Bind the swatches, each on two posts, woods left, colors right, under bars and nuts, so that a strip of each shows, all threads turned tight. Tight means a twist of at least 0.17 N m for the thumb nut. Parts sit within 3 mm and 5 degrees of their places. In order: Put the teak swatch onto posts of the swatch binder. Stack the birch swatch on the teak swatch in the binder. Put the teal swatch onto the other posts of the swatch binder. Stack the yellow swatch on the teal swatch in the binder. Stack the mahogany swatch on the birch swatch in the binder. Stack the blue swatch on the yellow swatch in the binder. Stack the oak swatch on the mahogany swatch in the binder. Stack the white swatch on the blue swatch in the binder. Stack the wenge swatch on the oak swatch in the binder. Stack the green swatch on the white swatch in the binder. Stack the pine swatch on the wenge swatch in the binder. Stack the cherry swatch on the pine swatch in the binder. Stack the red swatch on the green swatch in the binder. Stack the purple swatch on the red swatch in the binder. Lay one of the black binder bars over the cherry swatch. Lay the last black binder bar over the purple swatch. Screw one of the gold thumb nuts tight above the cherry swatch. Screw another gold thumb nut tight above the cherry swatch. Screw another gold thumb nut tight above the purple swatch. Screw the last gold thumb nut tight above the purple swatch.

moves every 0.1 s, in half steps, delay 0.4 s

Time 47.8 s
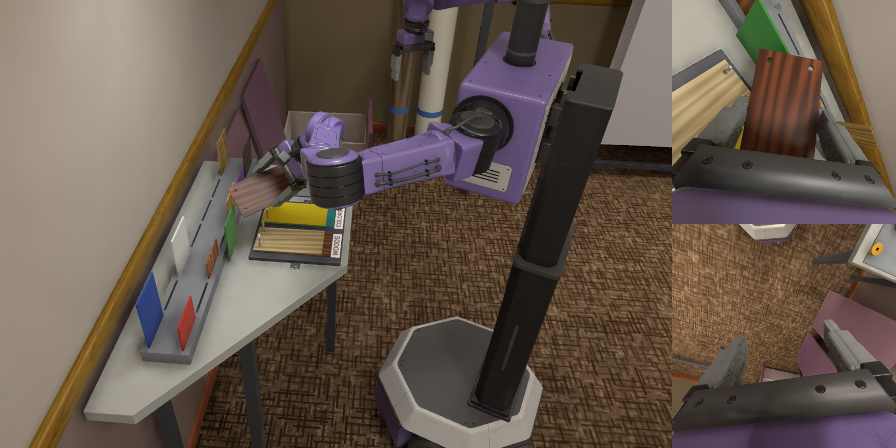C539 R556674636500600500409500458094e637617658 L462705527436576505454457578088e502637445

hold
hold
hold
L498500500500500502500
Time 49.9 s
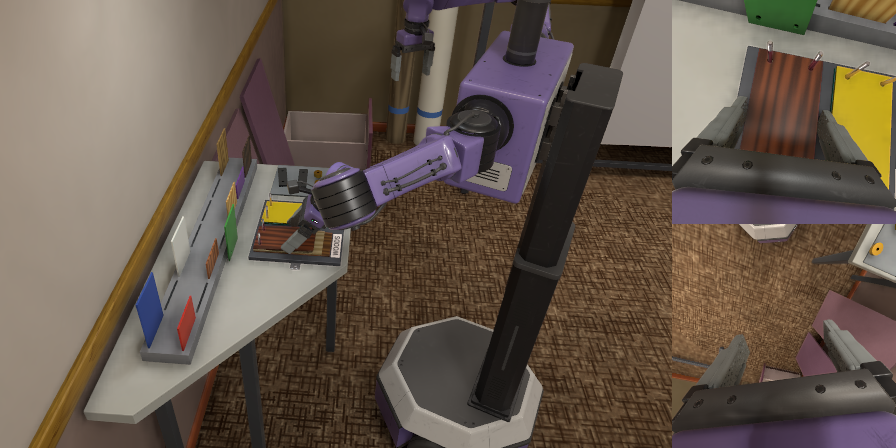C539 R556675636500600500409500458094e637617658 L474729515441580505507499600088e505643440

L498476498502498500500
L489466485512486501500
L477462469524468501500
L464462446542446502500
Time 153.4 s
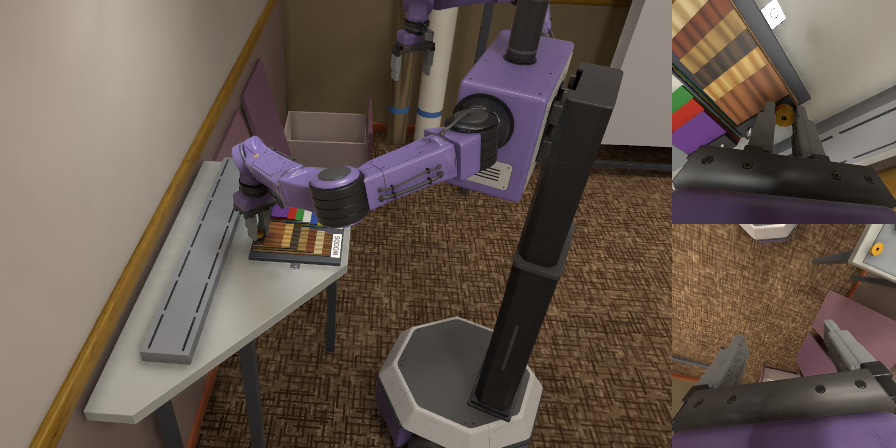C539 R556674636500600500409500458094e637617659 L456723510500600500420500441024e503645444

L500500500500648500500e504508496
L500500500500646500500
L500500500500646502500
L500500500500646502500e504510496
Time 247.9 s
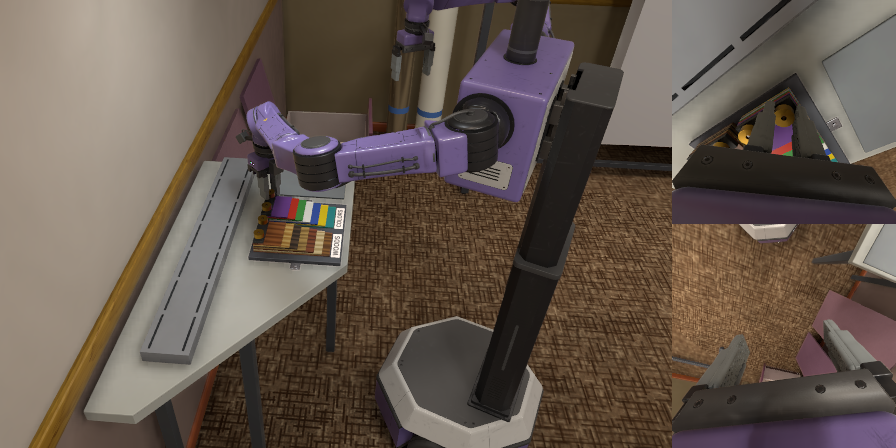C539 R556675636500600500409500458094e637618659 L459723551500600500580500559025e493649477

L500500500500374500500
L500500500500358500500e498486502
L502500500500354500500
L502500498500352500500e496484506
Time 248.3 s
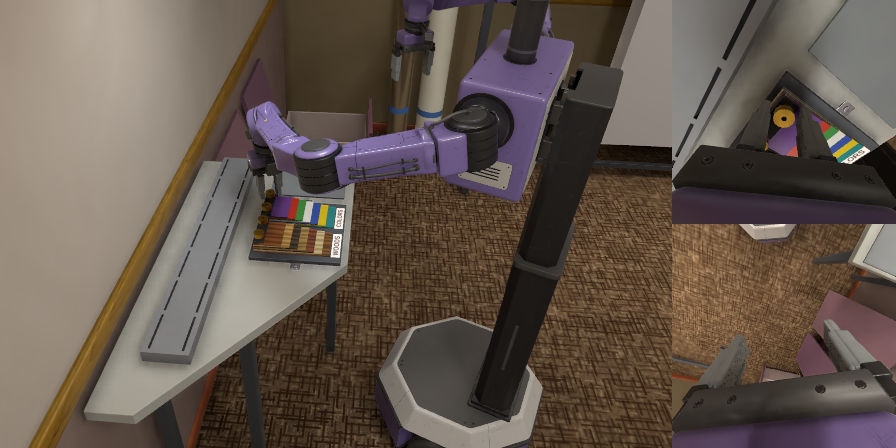C539 R556674636500600500409500458094e637617659 L459723551500600500589500545035e494651477

L500498500500350500500
L500500500500350500500e498484504
L500498500500350500500
L502500500500352500500e498484506
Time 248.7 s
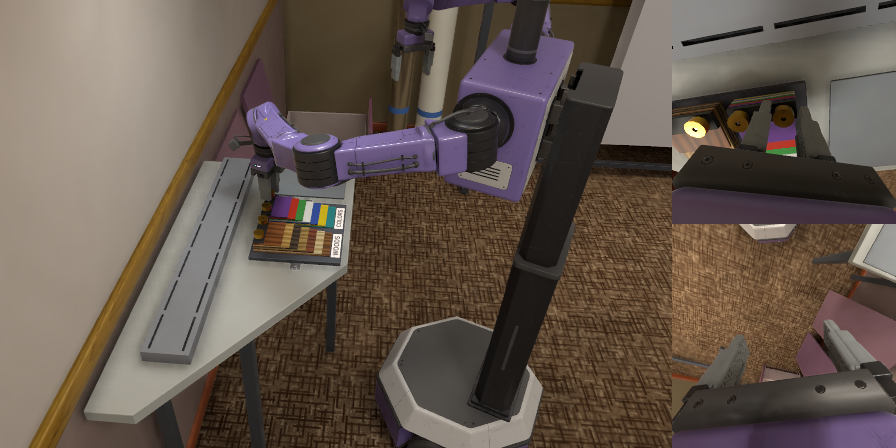C539 R556674636500600500409500458094e637617659 L459723551500600500530500595033e493648477

L500500500500352500500
L500500500500352500500e498484508
L500498500500350500500
L500500500500350500500
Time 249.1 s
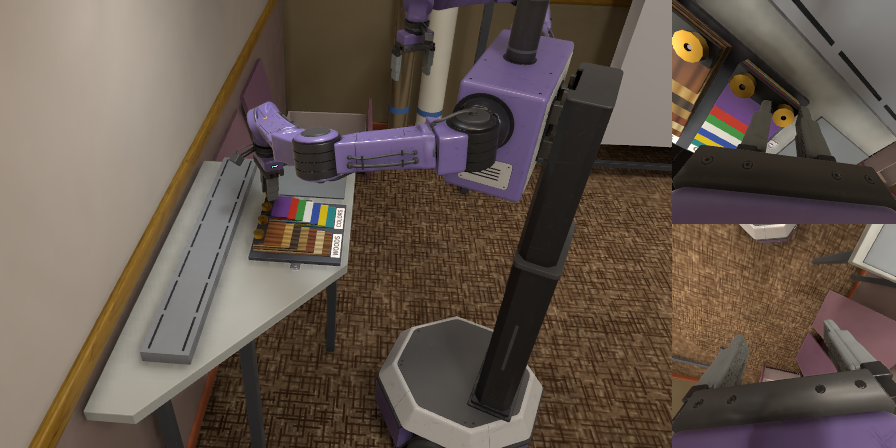C539 R556674636500600500409500458094e637617659 L459723551500600500446500584033e493645478

L500500500500352500500e500480508
L500500498500352500500
L500500498500352498500
L500500500500350500500e499478512
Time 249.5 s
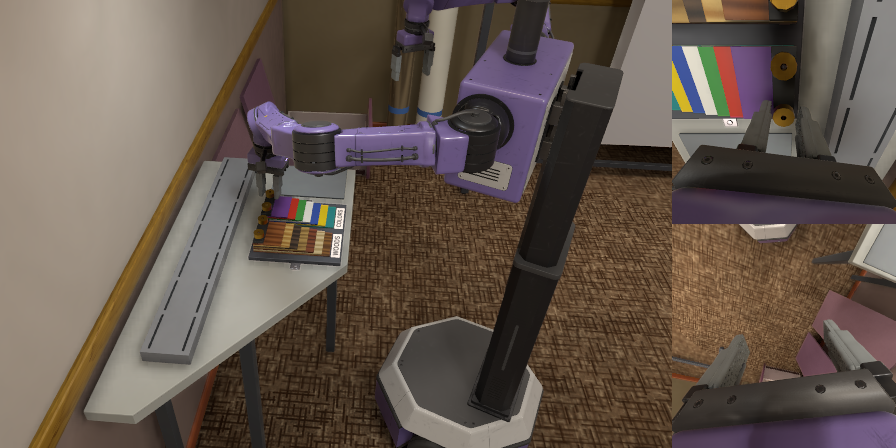C539 R556675636500600500409500458094e637618659 L459723551500600500401500514033e492642479

L500500500500350500500
L500498500500350500500e502476508
L500498500500352500500
L502498500500352500500e501476514
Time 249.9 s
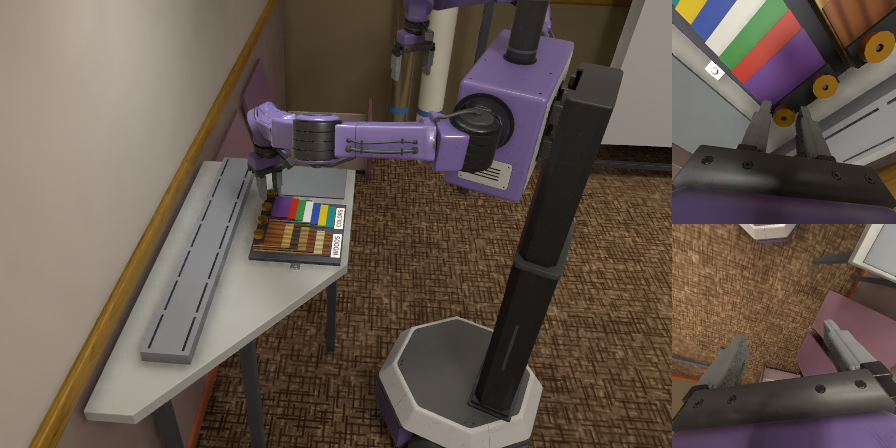C539 R556674636500600500409500458094e637618659 L459723551500600500418500443033e492637480

L502500500500352500500
L500500500500350500500e503474516
L500500500500354500500
L500500500500372500500e503478518
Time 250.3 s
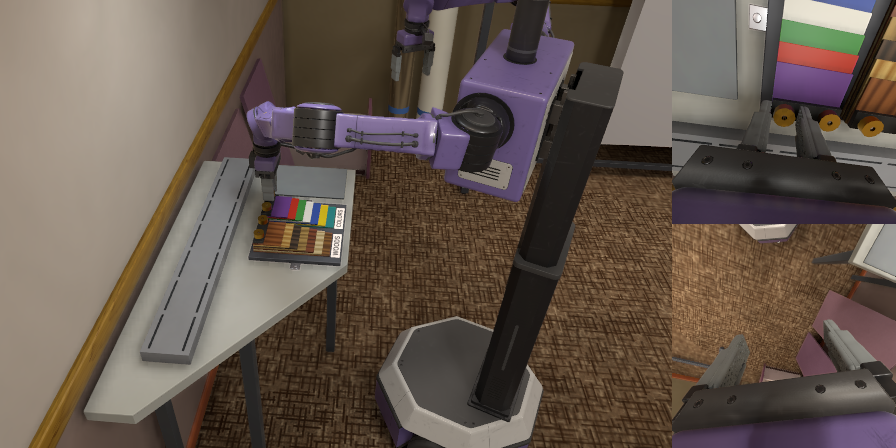C539 R556675636500600500409500458094e637617659 L459723551501600500502500400033e492633482

L500500498500396500500
L500498500500434500500
L500500498500466500500
hold
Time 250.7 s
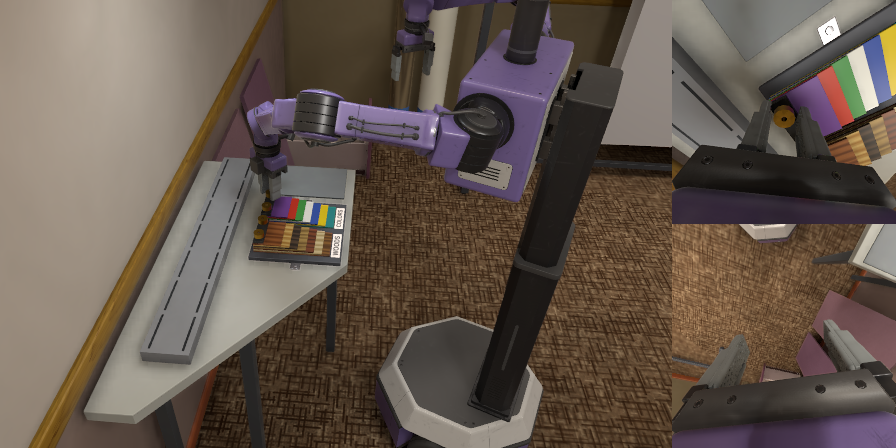C539 R556675636500600500409500458094e637618659 L459723551501600500577499436033e493629485

hold
hold
L500500500500532500482
L500500500500568500500e496516490
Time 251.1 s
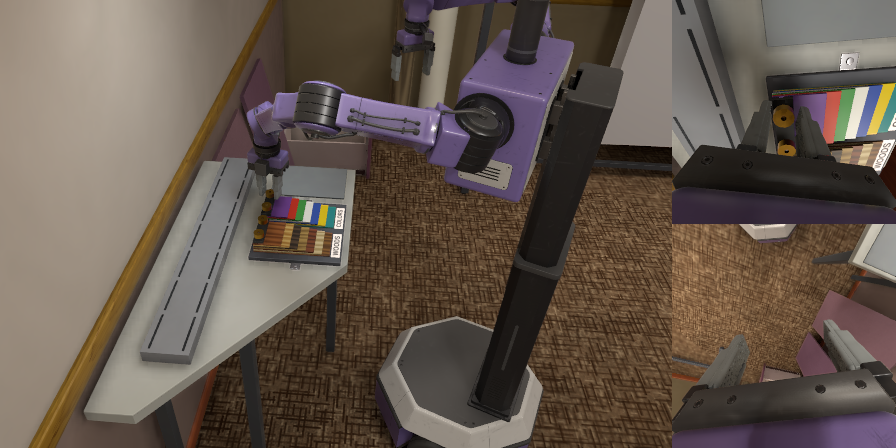C539 R556674636500600500409500458094e637618659 L459723551501600500595499469033e493626487

L500500500500606500500
L500500500500628500500e495530480
L500500500500642500500
L500500500500646500500e497530480
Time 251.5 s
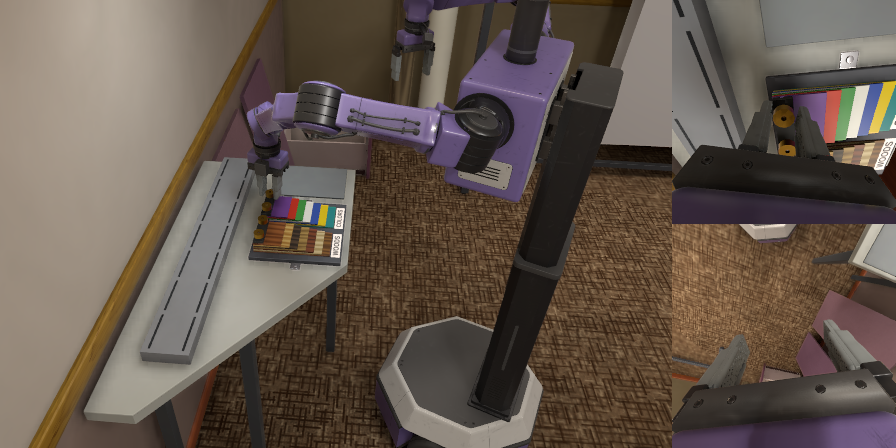C539 R556675636500600500409500458094e637618659 L459723551501600500592499462024e493626487

L500500500500648500500
L500500500500648500500e497534484
L498500500500650500500
L498500500500650500500
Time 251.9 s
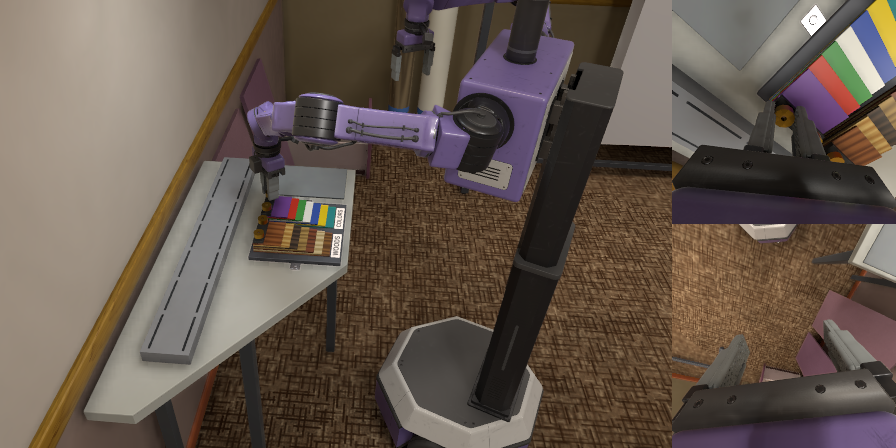C539 R556674636500600500409500458094e637617659 L459723551500600500543500410024e493630484

Re498500500 L498500502500650500500e501526488
L500500502500648500500
L500500502500648500500e500526490
L500500502500648500500
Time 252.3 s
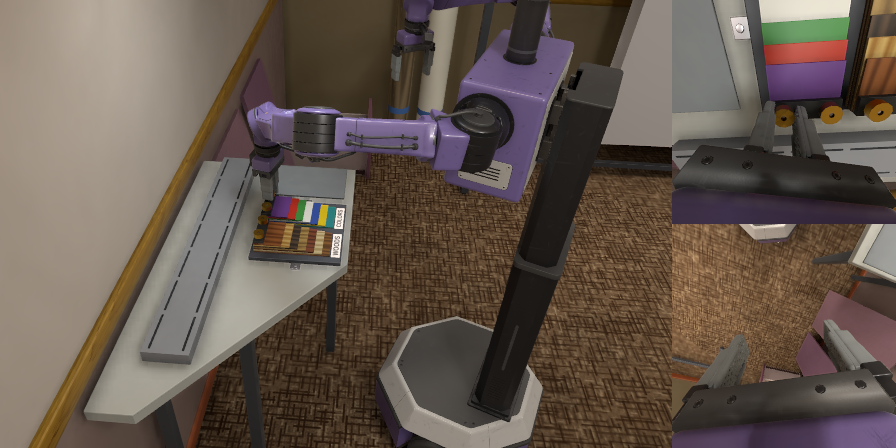C539 R556674636500600500409500458094e637618659 L459723551500600500459500409024e492635482

L500500502500650498500e502526490
L500500502500650498500
L500500502500648498500e502528494
L500500502500648500500
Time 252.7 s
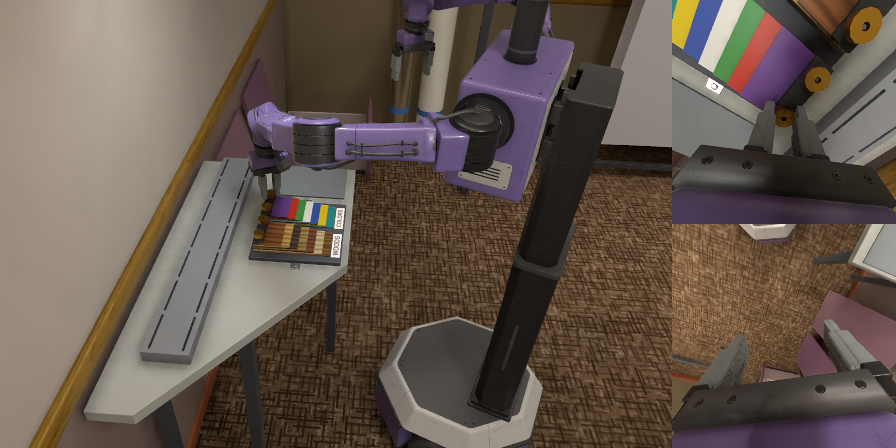C539 R556674636500600500409500458094e637618659 L459723551500600500404500471024e492639480

L500500502500648500500e502522494
L500500502500650500500
L500500502500650500500e502524498
L500500502500650500500
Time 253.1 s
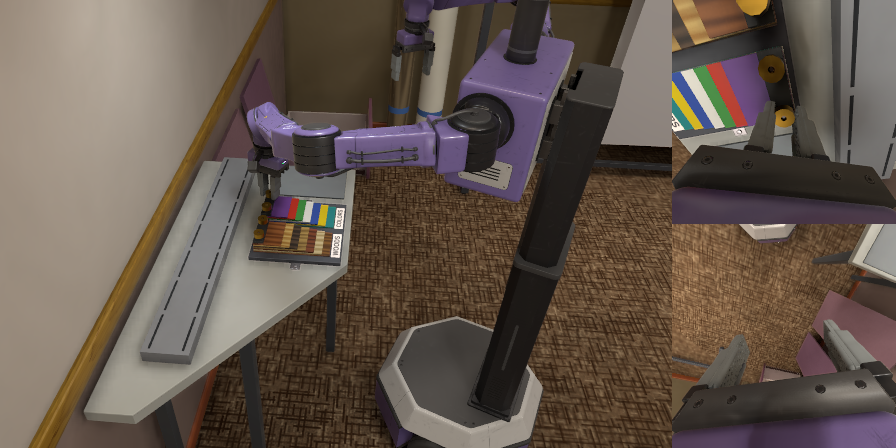C539 R556674636500600500409500458094e637618659 L459723551500600500416500554024e492643479

L502500500500648500500e502522498
L502500500500648500500
L500500500500648500500e504522494
L500500500500646500500
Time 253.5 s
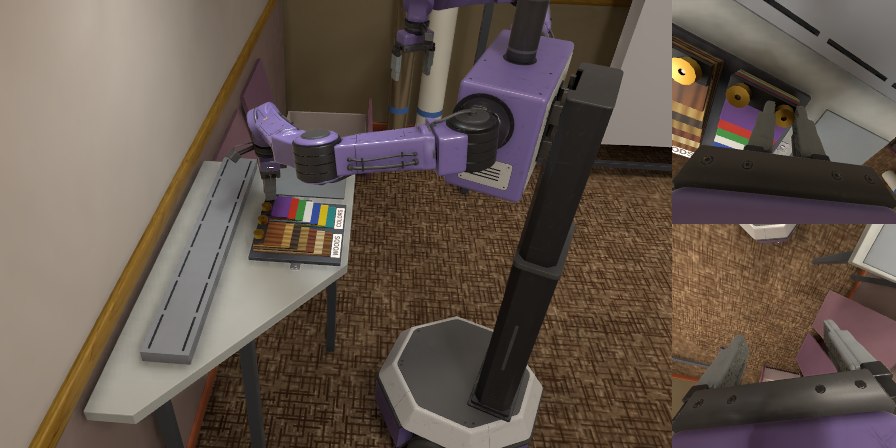C539 R556674636500600500409500458094e637618659 L459723551500600500487500599024e493646478

L500500500500630500500
L500500500500600500510
L500500500500536500509e502508498
L500500500500468500500
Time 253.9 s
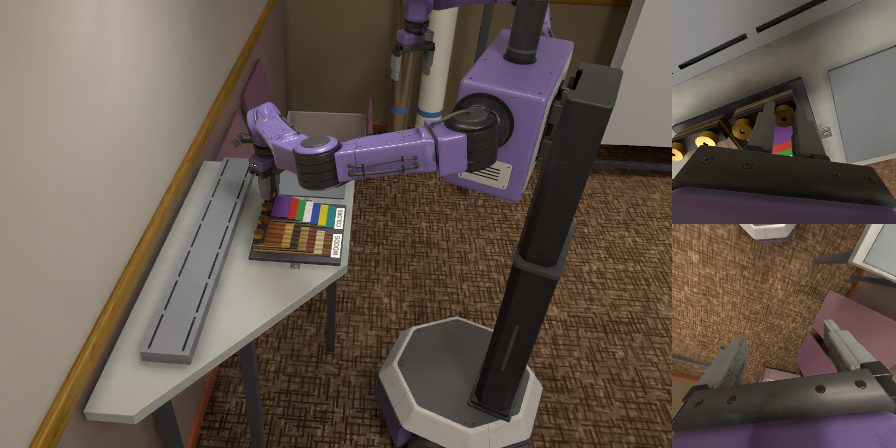C539 R556675636500600500409500458094e637618659 L459723551500600500567500575024e493649477

L500500500500408500500
L500500500500374500500e498488502
L502500500500358500500
L502500500500354500500
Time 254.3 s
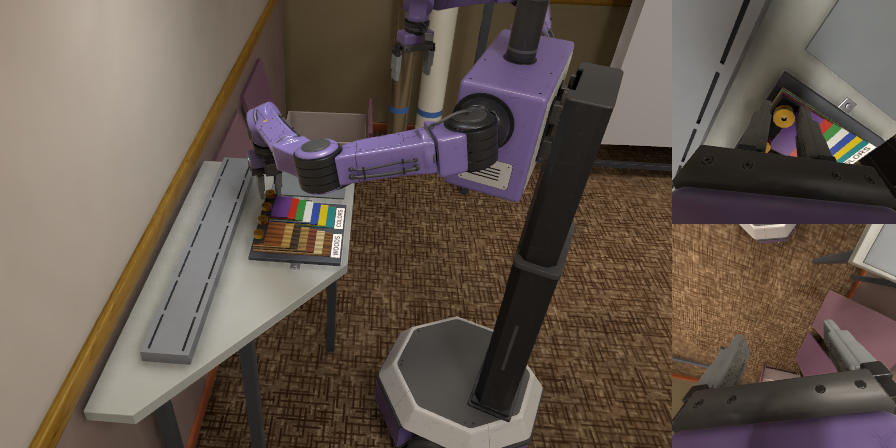C539 R556674636500600500409500458094e637618659 L459723551500600500594500535033e494651477

L500498500500352500500e496482506
L500500500500352500500
L500500498500350500500e498486502
L500500500500350500500
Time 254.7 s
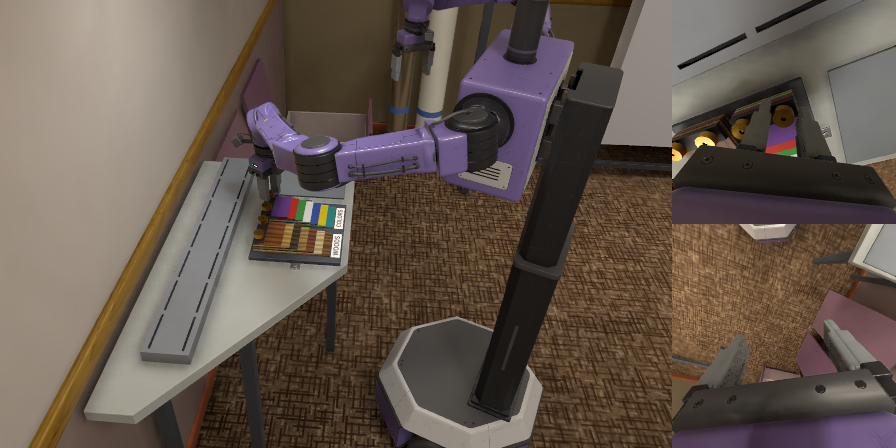C539 R556674636500600500409500458094e637618659 L459723551500600500549500587033e493649477

L502500500500350498500e498482508
L500500500500352498500
L500498500500352500500e498480508
L500500500500352500500
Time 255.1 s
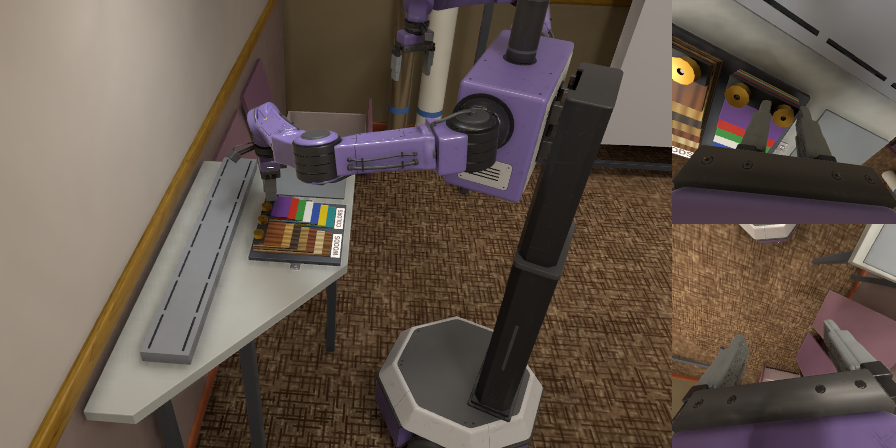C539 R556675636500600500409500458094e637618659 L459723551500600500466500594033e493646478

L500500500500352500500e500480504
L500500500500350500500
L500500498500350500500e498480510
L500500500500350500500
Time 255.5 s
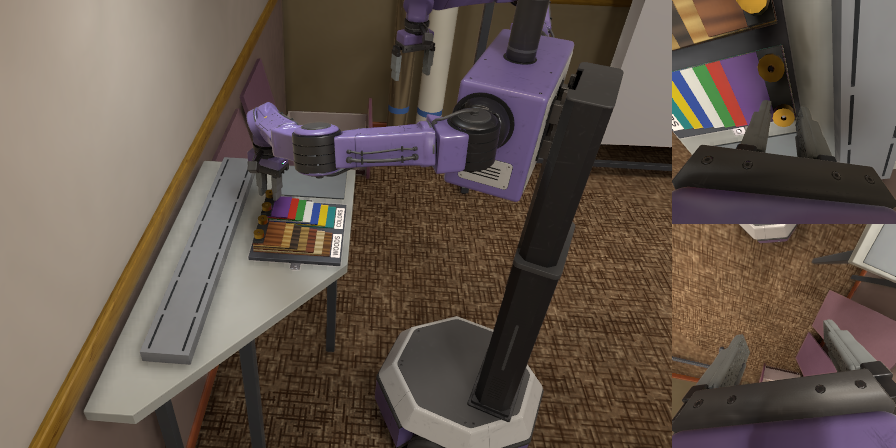C539 R556675636500600500409500458094e637617659 L459723551500600500406500535033e492642479

L500498500500352500500e500480508
L500496500500352500500
L500498500500352498500e502476510
L500500500500350500500
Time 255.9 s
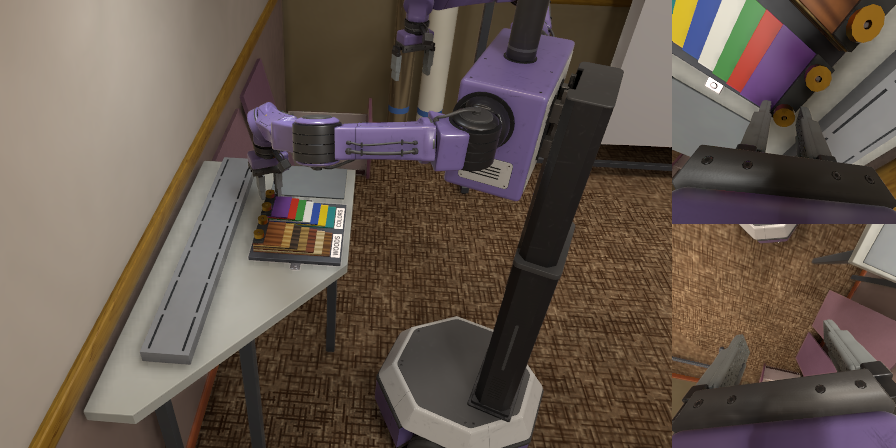C539 R556675636500600500409500458094e637617659 L459723551500600500413500451033e492639480

L500500500500350500500e501478514
L500500500500352500500
L502500500500352500500e503476512
L500500500500354500500
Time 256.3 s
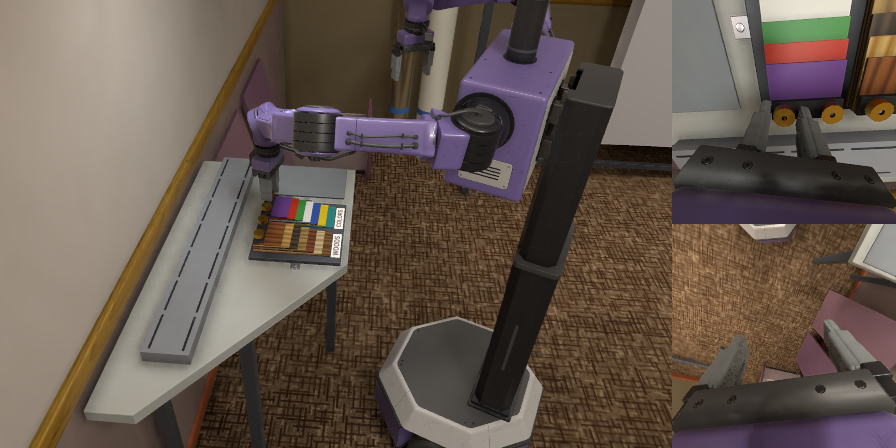C539 R556674636500600500409500458094e637617659 L459723551500600500480500402033e492635482

L500500500500370500500
L500498500500394500500e503480512
L500498500500434500500
L500500498
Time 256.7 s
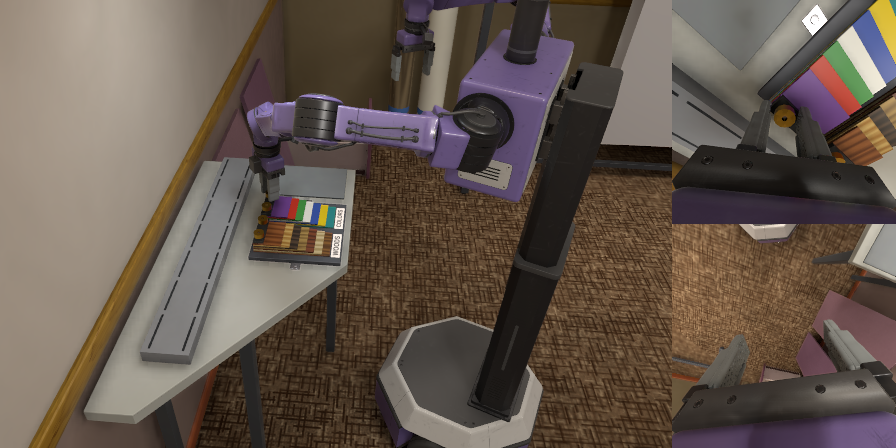C539 R556675636500600500409500458094e637618659 L459723551500600500561500421033e493630484

L500500498500490500500
hold
hold
hold
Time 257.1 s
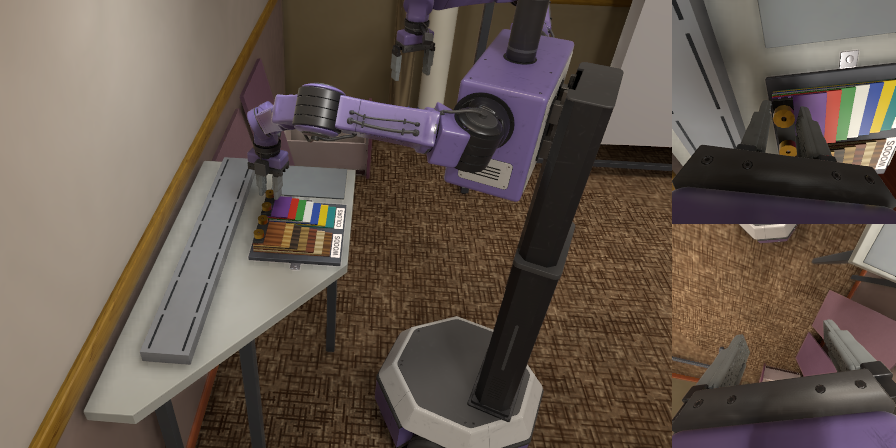C539 R556675636500600500409500458094e637617659 L459723551501600500594499467033e493627487

L500500500500532500481
L500500500500566500500
L500500500500606500500e497522484
L500500500500628500500
L500500500500642500500e495534482
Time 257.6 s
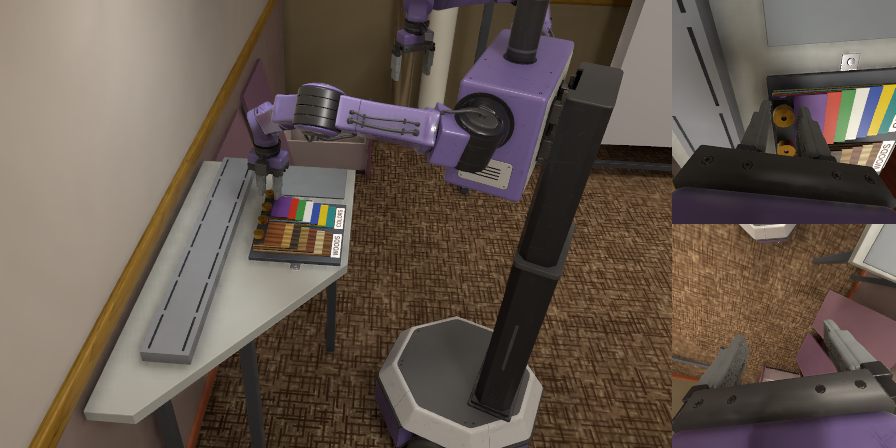C539 R556675636500600500409500458094e637617659 L459723551501600500595499469033e493626487

L500500500500646500500
L498502500500648500500e497532484
L498502500500650500500
L498502500500650500500e499530484
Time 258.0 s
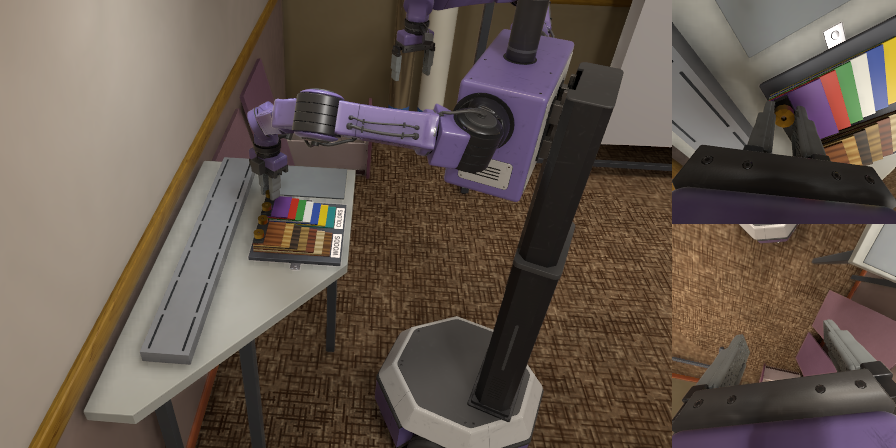C539 R556675636500600500409500458094e637618659 L459723551500600500569500428025e493629485

L498502500500650498500
Re498504500 L498502502500648498500e501528488
L498502502500648498500
L500502502500648500500e500528492
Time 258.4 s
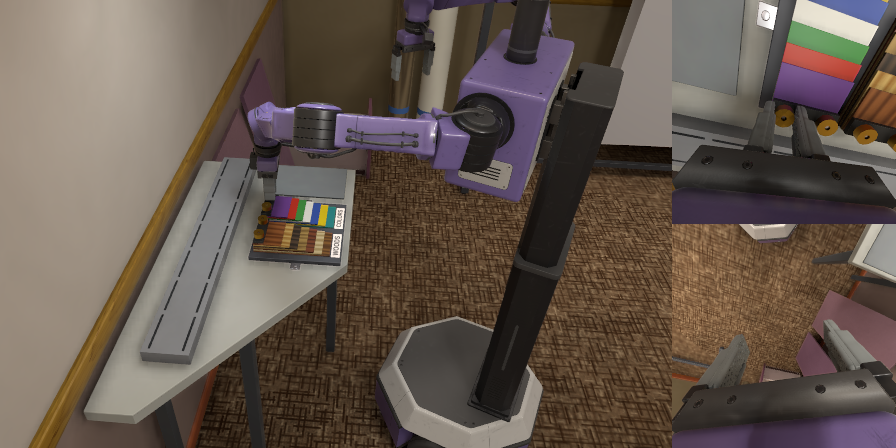C539 R556674636500600500409500458094e637617659 L459723551500600500491500400025e492634482

L500502502502648500500
L500502502502650500500
L500502502500650500500e502524490
L500502502500650500500
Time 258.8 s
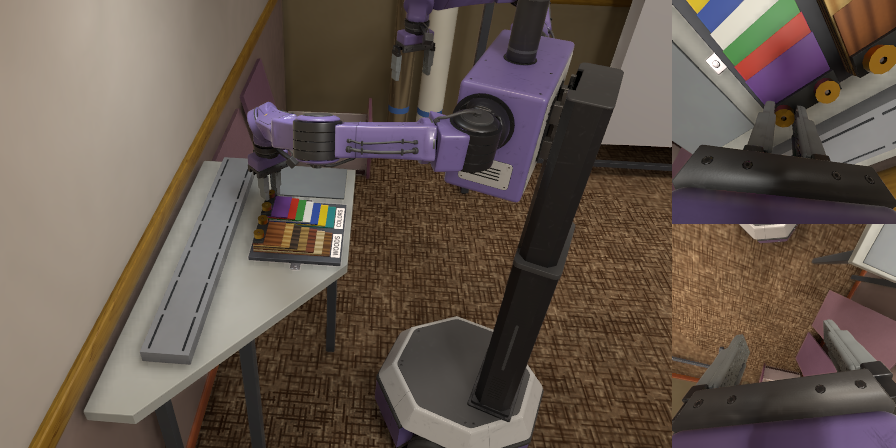C539 R556674636500600500409500458094e637618659 L459723551500600500418500442025e492638480

L500502502500648498500e502526496
L500502502500648498500
L500502502500648498500e502522498
L502502502500650500500
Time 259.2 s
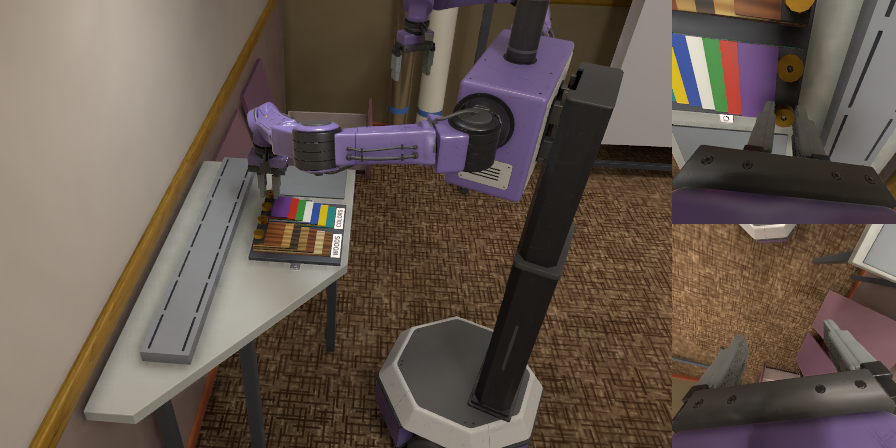C539 R556674636500600500409500458094e637618659 L459723551500600500403500525025e492642479

L502502502500650500500e502524498
L502502500500650500500
L502502500500648500500e502522500
L502502500500648500500
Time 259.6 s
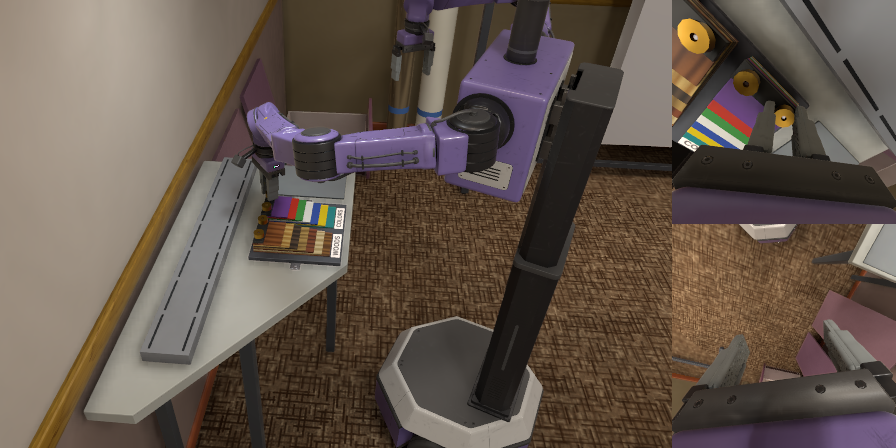C539 R556674636500600500409500458094e637618659 L459723551500600500456500590025e493645478

L502502500500646500500e504522496
L500502500500630500500
L500502500500602500510
L500502500500538500509
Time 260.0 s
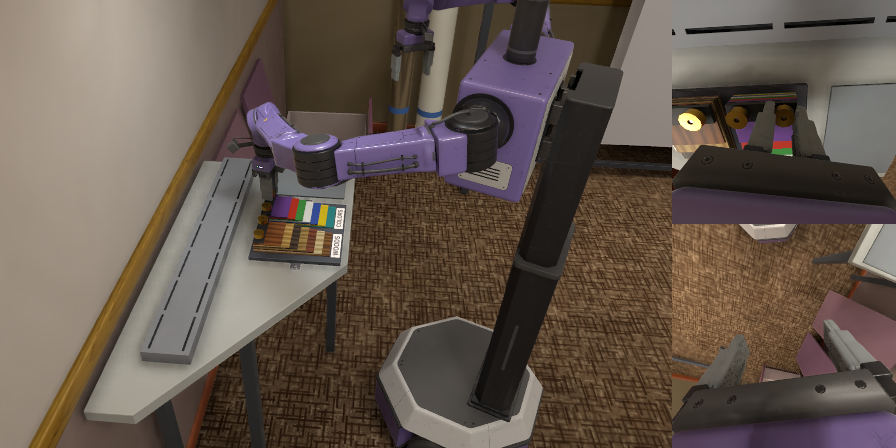C539 R556674636500600500409500458094e637618659 L459723551500600500540500592025e493648477

L500500500500472500500e500500502
L500500500500414500500
L500500500500382500500e498490502
L500500500500366500500
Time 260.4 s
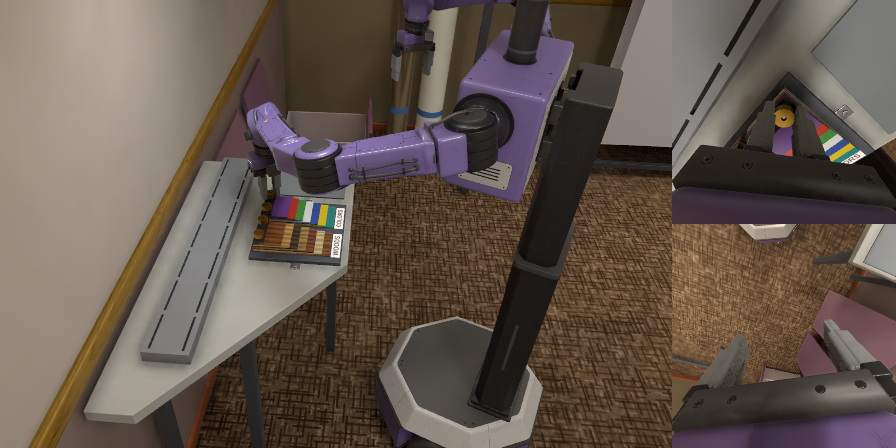C539 R556675636500600500409500458094e637618659 L459723551500600500592500539032e494651477

L500498500500362500500e498484500
L500498500500360500500
L502500500500360500500e498486504
L500500500500360500500
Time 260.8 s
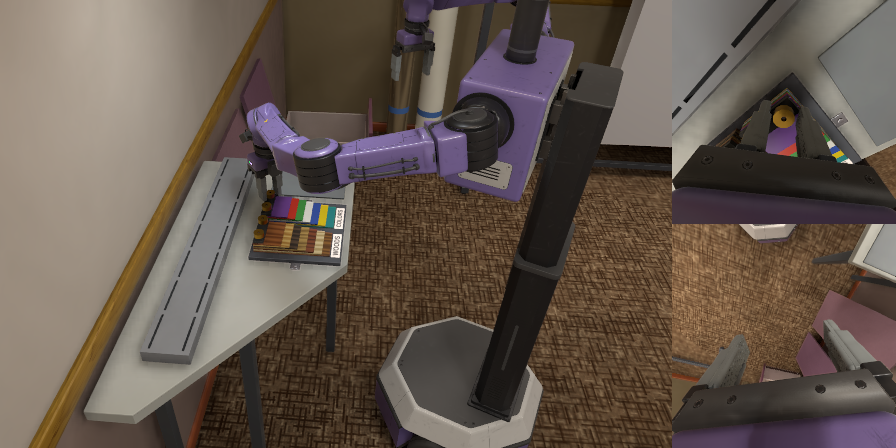C539 R556674636500600500409500458094e637618659 L459724551500600500576500565034e493650477

L500500500500362500500e498486504
L500500500500362500500
L500498500500360500500e498484506
L500500500500360500500
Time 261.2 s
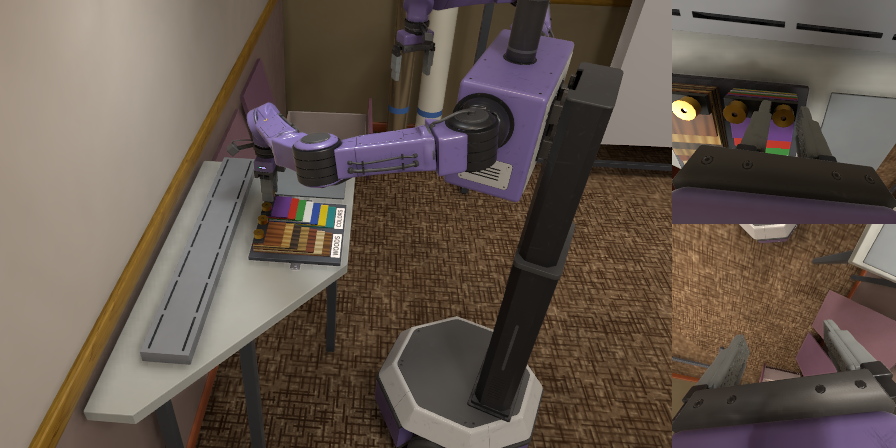C539 R556674636500600500409500458094e637618659 L459723551500600500506500600034e493647477

L500500500500360500500e498484508
L500500500500360500500
L500498500500360500500e500482504
L500498498500362500500
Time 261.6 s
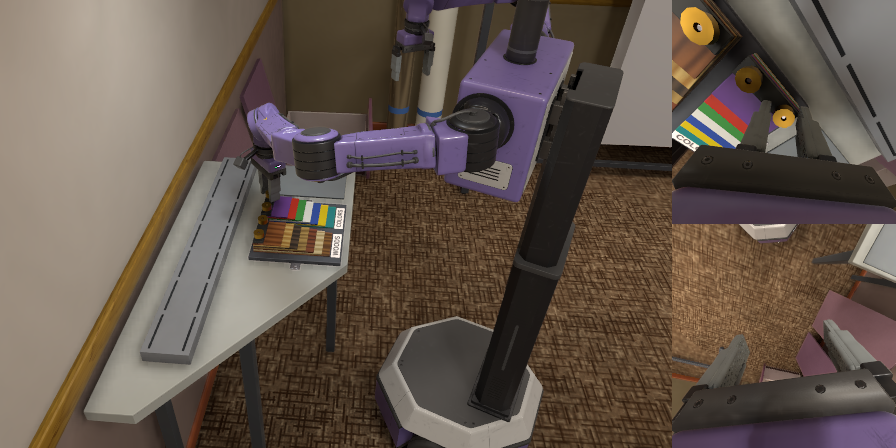C539 R556675636500600500409500458094e637618659 L459724551500600500432500573034e493644478

L502500498500364498500
L500500498500380500500e500484504
L500500500500402500500
L500500502500438500500
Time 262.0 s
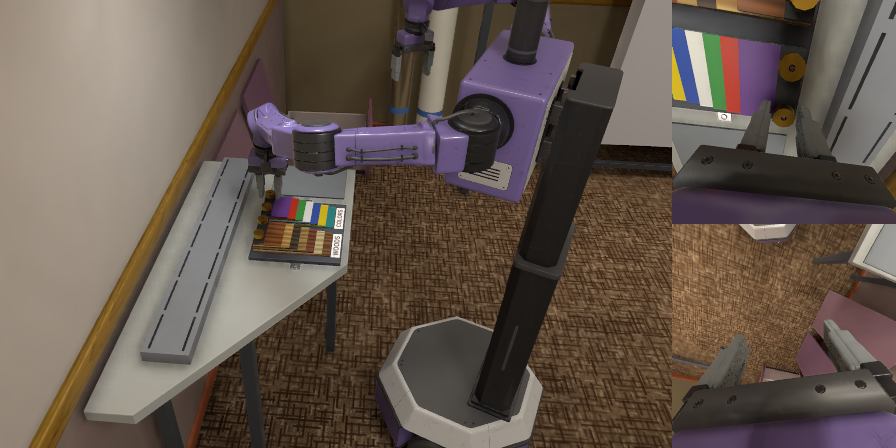C539 R556675636500600500409500458094e637618659 L459724551500600500400500501034e492641479

L500498502500468500500
L500500500
hold
hold
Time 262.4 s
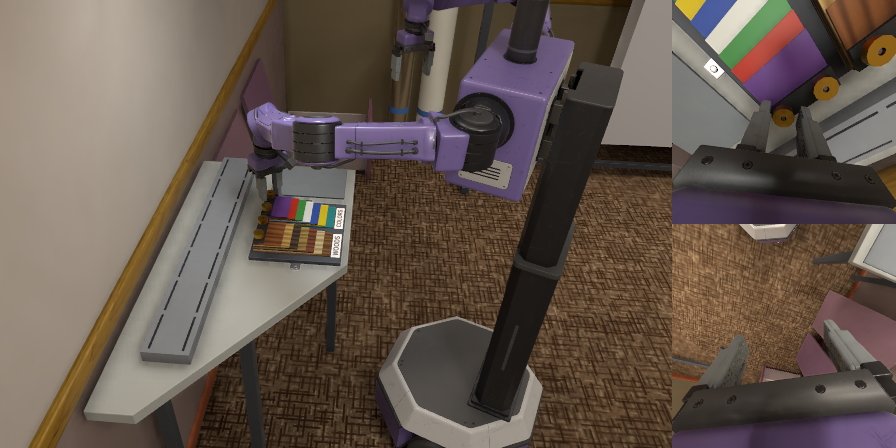C539 R556675636500600500409500458094e637618659 L459724551500600500424500435034e492638480

L500500500500530500481
L500500500500562500500
Re498500500 L500500500500600500500e500518492
L500500500500620500500
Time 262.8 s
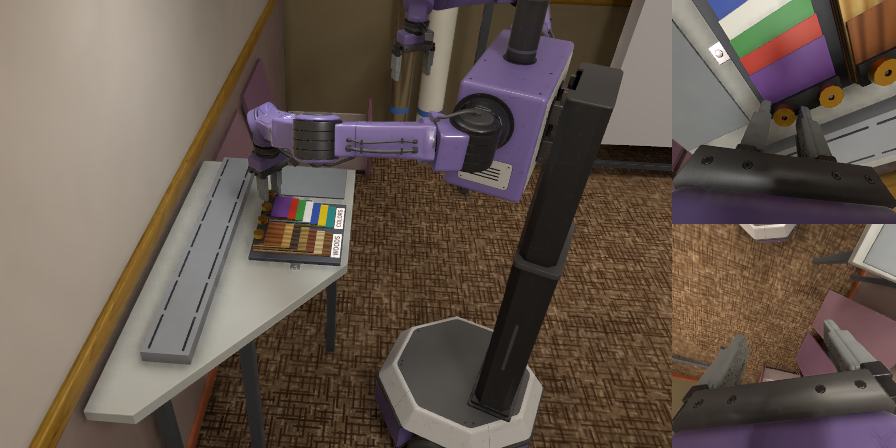C539 R556674636500600500409500458094e637618659 L459723551500600500434500425034e492637481

L500500500500634498500e503524488
L500500500500638498500
L500500500500640498500e502522492
L500500500500638498500
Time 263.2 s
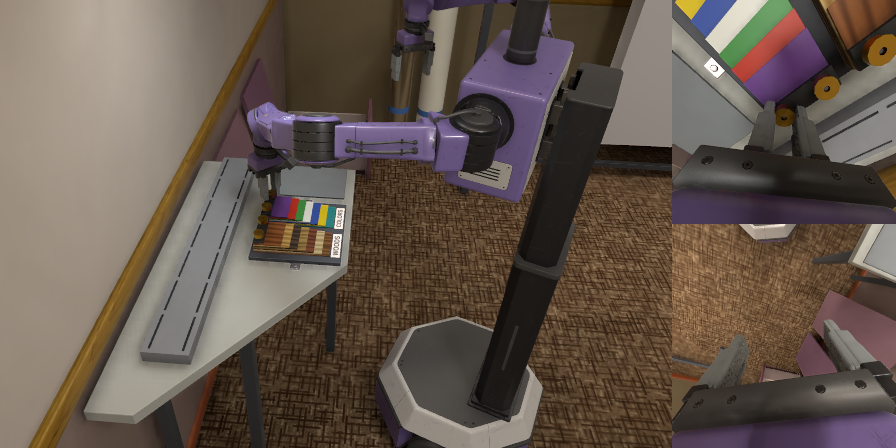C539 R556675636500600500409500458094e637618659 L459724551500600500416500446024e492638480

L500500500500640498500e502522494
L500498500500640500500
L500498500500640500500e502522494
L498498500500640500500
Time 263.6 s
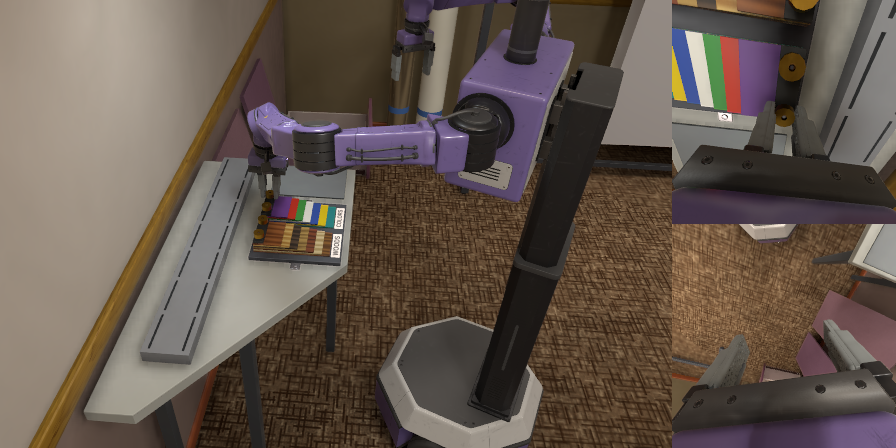C539 R556674636500600500409500458094e637618659 L459724551500600500402500522024e492642479

L498498500500642500500e502524498
L500500500500468500500
L502500500
L502500500500404500500
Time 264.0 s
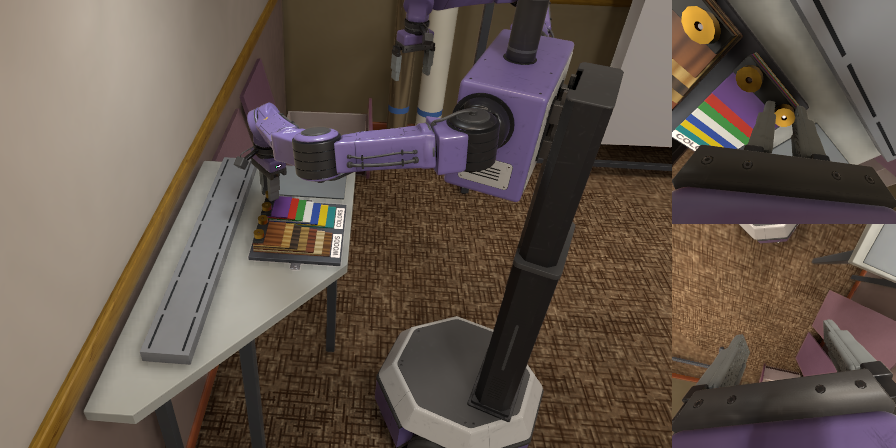C539 R556675636500600500409500458094e637618659 L459724551500600500448500585024e493645478

hold
hold
L502498500500510500500
L502498500500526500500
